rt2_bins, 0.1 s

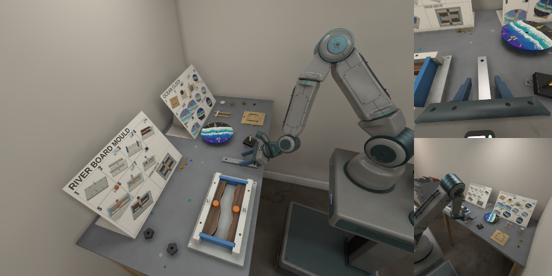R 540 80 36, 77 8 -63, 12 -99 1, 53. Base. Camera 384 656 704, 38 -65 -66, -90 -43 -9

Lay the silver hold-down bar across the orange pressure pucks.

0 131 128 124 128 128 128 133 128 128 128
